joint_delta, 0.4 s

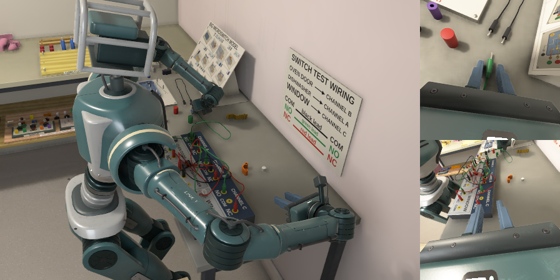R joints 90 76 -101 82 160 -90 78, 404 -328 991, -16 92 -37, 98 17 0, 27. L joints 97 53 -128 98 65 -96 -31, 421 453 836, -13 70 -71, 98 17 0, 26. Torso joints 353. Base. Camera -98 -1016 1750, 31 76 -57, 93 -35 3

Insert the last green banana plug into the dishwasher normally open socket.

R500500500500500500501500 L500501499503500500502474
